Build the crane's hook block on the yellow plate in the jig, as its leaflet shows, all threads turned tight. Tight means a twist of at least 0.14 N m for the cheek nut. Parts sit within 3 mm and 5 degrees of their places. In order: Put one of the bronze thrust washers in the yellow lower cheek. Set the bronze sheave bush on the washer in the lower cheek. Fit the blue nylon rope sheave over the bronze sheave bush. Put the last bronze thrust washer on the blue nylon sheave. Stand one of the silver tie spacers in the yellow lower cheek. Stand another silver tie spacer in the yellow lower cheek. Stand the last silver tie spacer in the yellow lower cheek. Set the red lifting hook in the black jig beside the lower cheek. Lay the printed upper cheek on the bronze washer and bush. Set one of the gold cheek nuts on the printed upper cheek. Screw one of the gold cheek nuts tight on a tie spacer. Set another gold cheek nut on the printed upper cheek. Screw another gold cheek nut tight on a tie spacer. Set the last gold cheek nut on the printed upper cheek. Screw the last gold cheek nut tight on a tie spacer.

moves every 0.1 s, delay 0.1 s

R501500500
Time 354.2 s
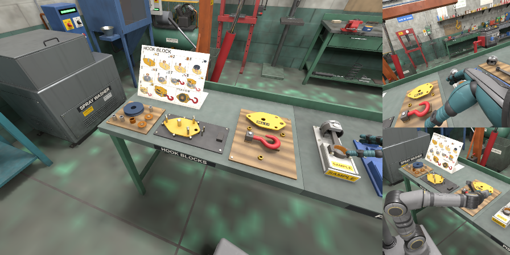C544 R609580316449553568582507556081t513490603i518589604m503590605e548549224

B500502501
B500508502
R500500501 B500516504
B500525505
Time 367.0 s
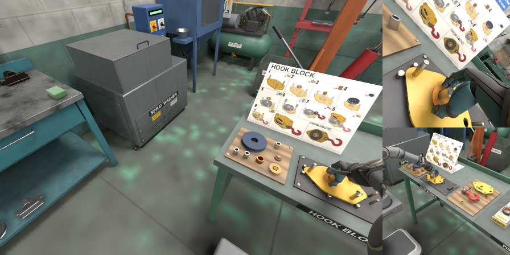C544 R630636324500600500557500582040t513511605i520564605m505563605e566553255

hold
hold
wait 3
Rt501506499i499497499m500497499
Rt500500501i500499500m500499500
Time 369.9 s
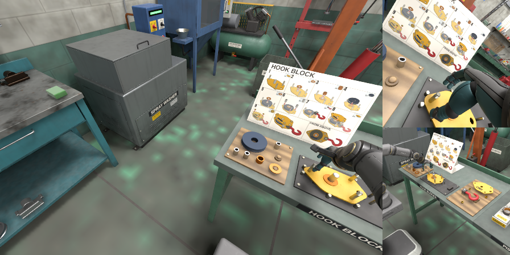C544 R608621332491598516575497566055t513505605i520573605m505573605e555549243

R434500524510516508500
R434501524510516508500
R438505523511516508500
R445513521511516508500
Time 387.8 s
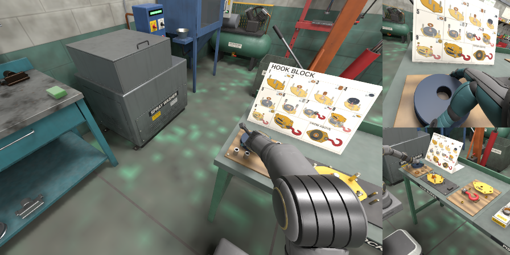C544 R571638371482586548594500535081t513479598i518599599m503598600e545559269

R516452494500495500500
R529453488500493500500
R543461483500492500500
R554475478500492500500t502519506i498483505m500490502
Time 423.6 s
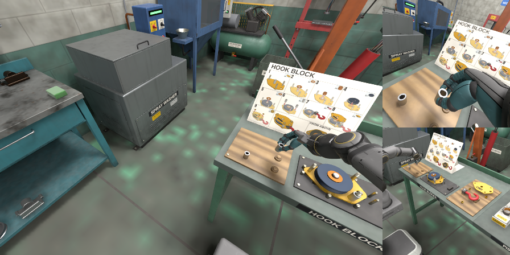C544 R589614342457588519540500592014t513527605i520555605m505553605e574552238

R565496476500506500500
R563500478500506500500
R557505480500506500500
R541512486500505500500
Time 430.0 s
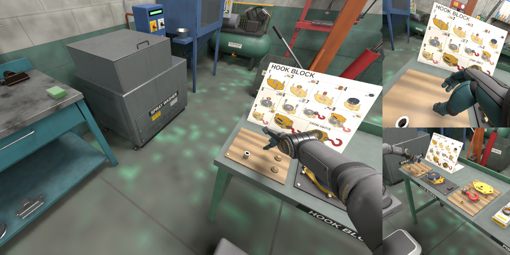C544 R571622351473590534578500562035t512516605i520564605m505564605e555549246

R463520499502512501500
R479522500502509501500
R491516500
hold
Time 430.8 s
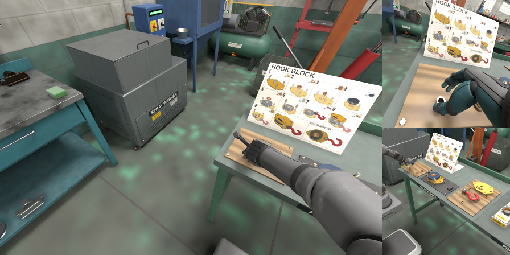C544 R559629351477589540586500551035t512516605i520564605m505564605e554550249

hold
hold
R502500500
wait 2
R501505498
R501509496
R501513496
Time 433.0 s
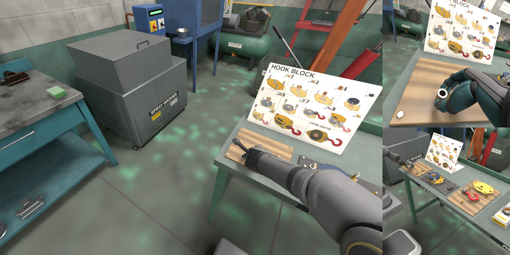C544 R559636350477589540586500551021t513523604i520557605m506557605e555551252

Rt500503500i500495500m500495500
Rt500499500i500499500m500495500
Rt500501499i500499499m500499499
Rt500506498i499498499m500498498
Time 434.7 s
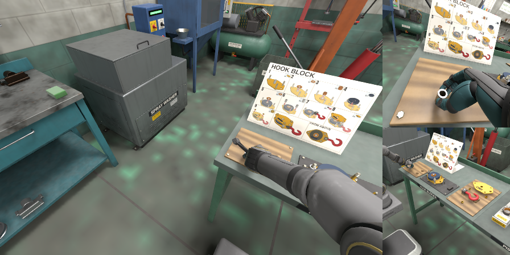C544 R559636350477589540586500551015t513525604i520553605m505552605e555551252

R502482500500498500500
R507467500500496500500
R515454499500494500500
R528452498500492501500
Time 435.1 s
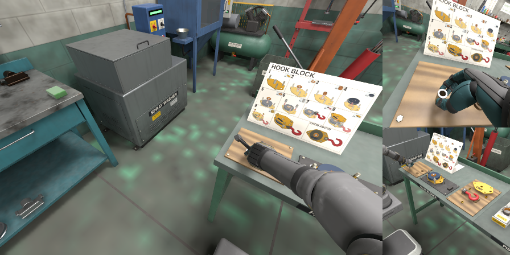C544 R561628350476589539585500553015t513525604i520553605m505552605e554549247

R544460497500491501500
R558472496500490500500
R567483496500490500500
R571491495501490500500
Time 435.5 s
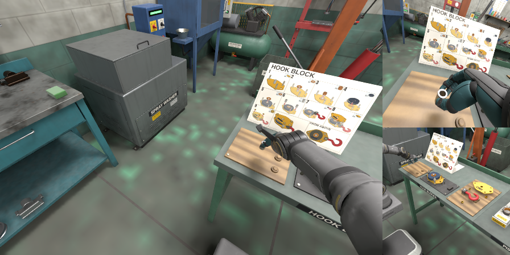C544 R577617349471589536579501561015t513525604i520553605m505552605e554549243

R572495493501490500500t500509498i499494498m500496499
R571496490501490499500
R571495487501490499500
R569495484501489499500e535509505
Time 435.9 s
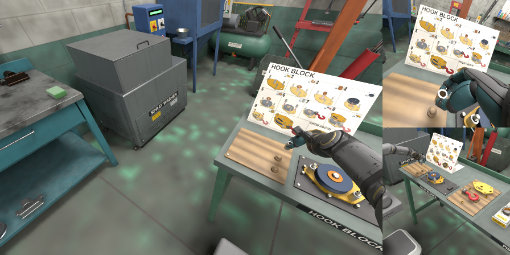C544 R600616346468589533572500569015t512525604i520553605m505552605e562550246

R569496480501488500500
R567496476501488500500
R566496472500488500500
R564496469500488500500
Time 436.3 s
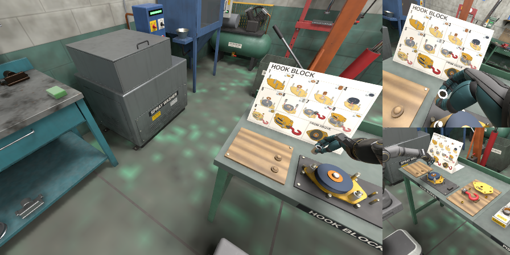C544 R621614339464589529562500578015t512525604i520553605m505552605e574554247

R563496467500487500500
R561498466500487500500
R557502467500487500500
R547509472500488500500
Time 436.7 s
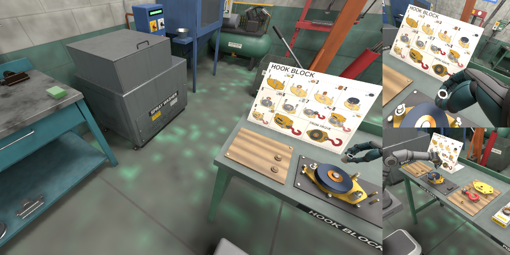C544 R641613328460589523550500587015t512525604i520553605m505552605e588561247

R531517481500490499500
R516518490
R506512496500497500500
R502505499
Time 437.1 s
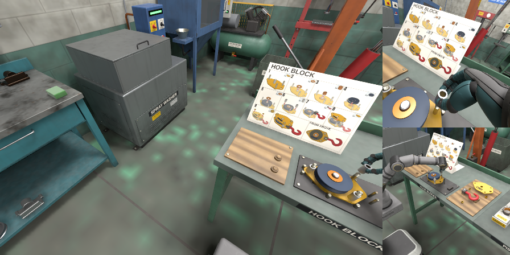C544 R649618323458589519542500591015t512525604i520553605m505552605e595567247

hold
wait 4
R499500501
hold
hold
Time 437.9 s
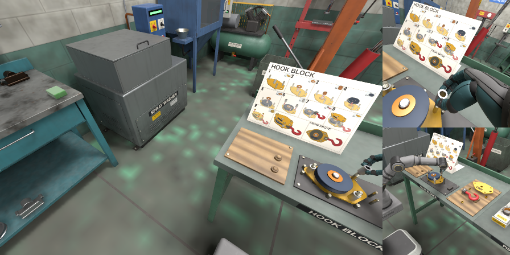C544 R649619323458589519542500591015t512525604i520553605m505552605e595567247

hold
hold
R500501500499499498500
R500504500499499496500
R499506500499500495500
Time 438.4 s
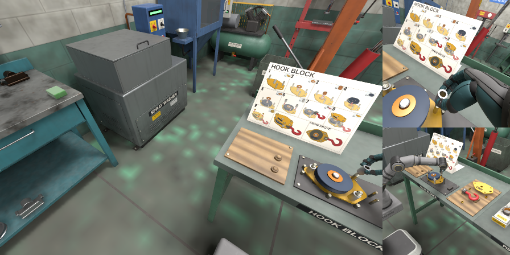C544 R649619323459589518541500591015t512525604i520553605m505552605e595567247

R500508500499500497500
R500512500
R500517500
R500521500
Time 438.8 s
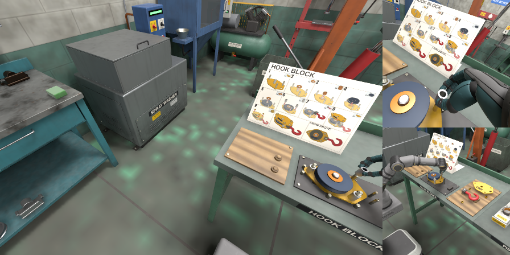C544 R649623323462591518541500591015t512525604i520553605m505552605e595567247

R500522500
R500522500
R500521500
R500515500
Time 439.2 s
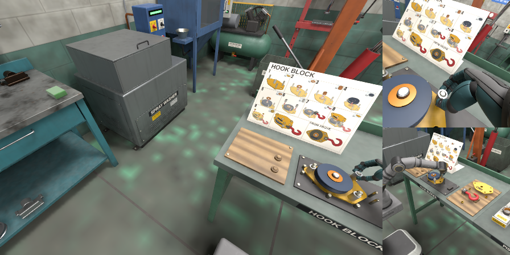C544 R649630323462591518541500591015t512525604i520553605m505552605e597569247

Rt502510497
hold
hold
hold
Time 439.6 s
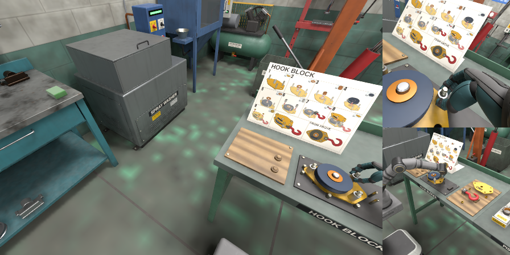C544 R649632323462591518541500591015t513525604i520553605m505552605e597569247

Rt501505499i500497499m500498499
Rt499500500i500499500m500499500
Rt500499500i500501500m500501500
Rt500499500i500502500m500502500
Rt500498500i500503500m500503500
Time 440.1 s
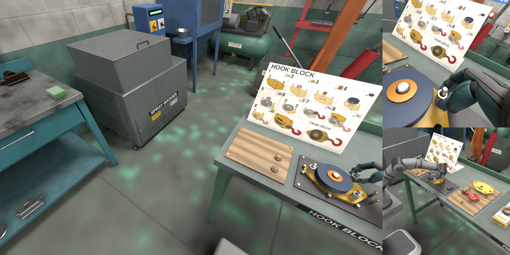C544 R649632323462591518541500591018t512523604i520554605m505554605e597569247

Rt500497500i500503500m500503500
Rt500494500i500506500m500507500
hold
hold
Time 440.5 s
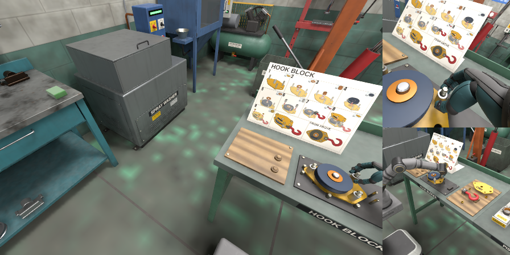C544 R649632323462591518541500591029t512518604i520560605m505560605e597569247

hold
Ri500501500
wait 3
R500495500
R500487500
R500477500
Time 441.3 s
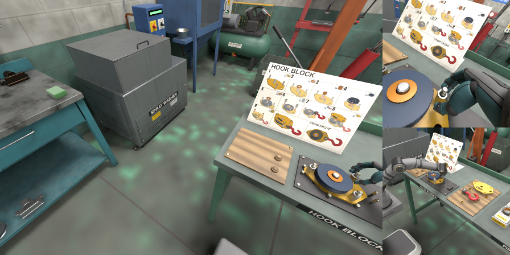C544 R649631323462591518541500591032t512517604i520561605m505561605e597569247

R500469500
R500468500
R500472500
R500480500
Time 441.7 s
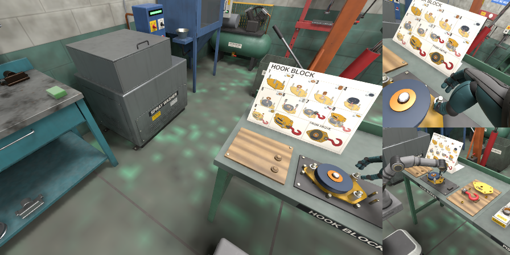C544 R649622323462591518541500591032t512517604i520561605m505561605e595567247

hold
hold
hold
hold
B500498500
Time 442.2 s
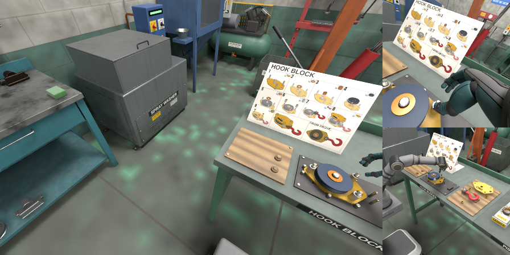C544 R649619323462591518541500591032t512517604i520561605m505561605e594566247

B501494500
R501499500 B503486500
B505478500
B507471500
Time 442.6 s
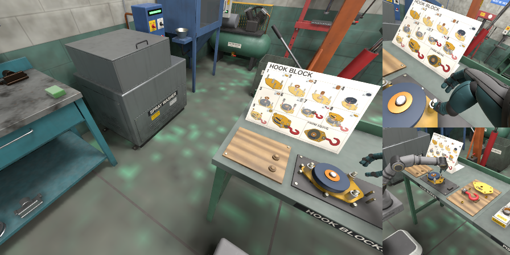C544 R649619323462591518541500591032t512517604i520561605m505561605e595566247

B508465500
B510458500
B511452500
B512446499
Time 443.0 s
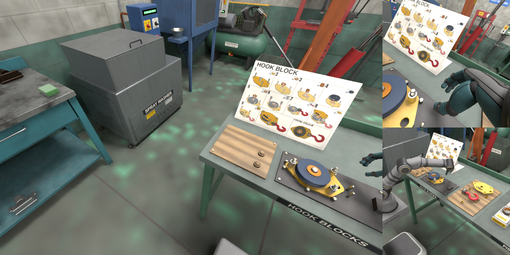C544 R649619323462591518541500591032t512517604i520561605m505561605e595566247

B513441499
B514437500
B515434500
B516431500
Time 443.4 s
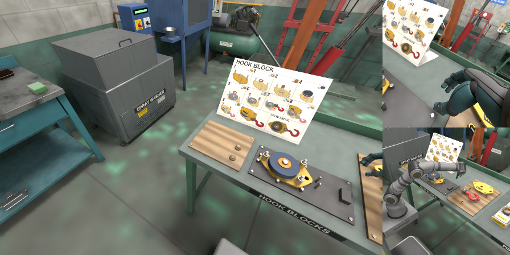C544 R649619323462591518541500591032t512517604i520561605m505561605e594566247

B516428500
B516427500
B516426499
R500500500 B517427499
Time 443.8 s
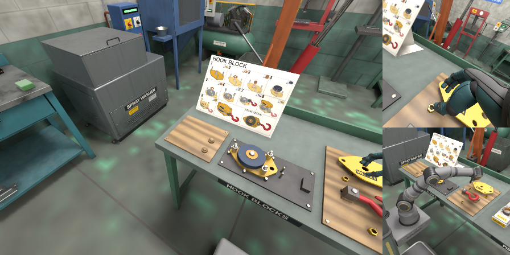C544 R649619323462591518541500591032t512517604i520561605m505561605e594566247

B517428500
B516430500
B515432500
B514435500
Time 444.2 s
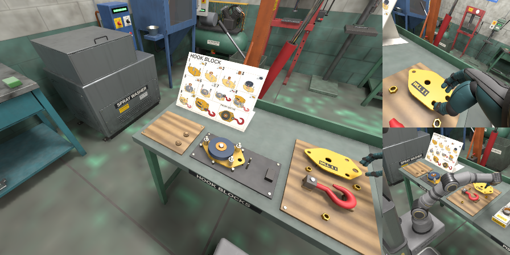C544 R649619323462591518541500591032t512517604i520561605m505561605e594566247

B514439500
B513444499
B511450499
B510456500
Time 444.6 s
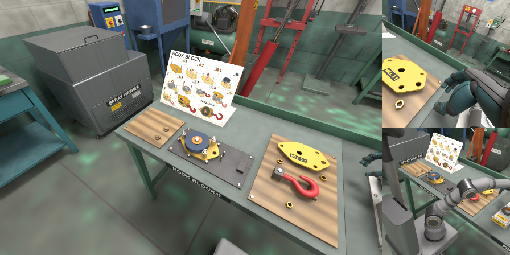C544 R649619323462591518541500591032t512517604i520561605m505561605e594566247

B509462500
B507468500
B505475500
B504483500
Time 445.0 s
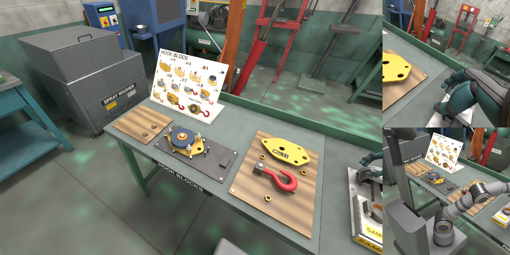C544 R649619323462591518541500591032t512517604i520561605m505561605e594566247

B502491500
hold
hold
hold
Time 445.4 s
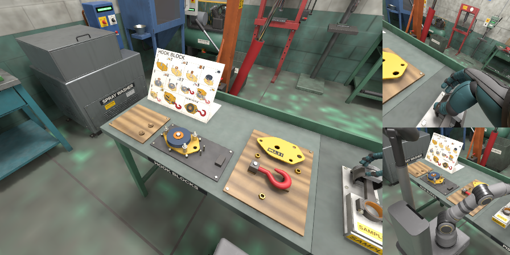C544 R649619323462591518541500591032t512517604i520561605m505561605e594566247

hold
hold
R500498500
R500493500e500493500
R500487500e500487500
